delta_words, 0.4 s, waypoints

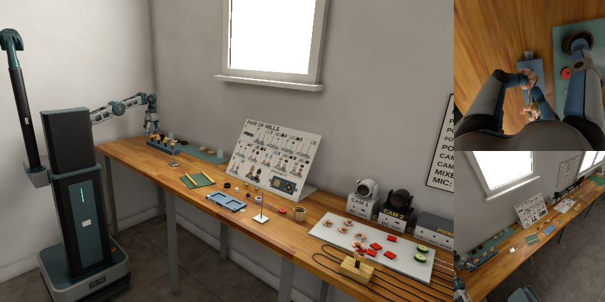R -568 603 2149, -7 100 2, 99 8 -13, 17, tips 0 -19 157, 105 0 152, 0 17 157, -102 0 153. Base. Camera 1558, 1 33 94, 100 -2 0

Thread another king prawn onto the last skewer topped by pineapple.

R right 6 up 48 near 12 ccw 1 open 1t500500500i508500495m500500500r491500495 B500500500
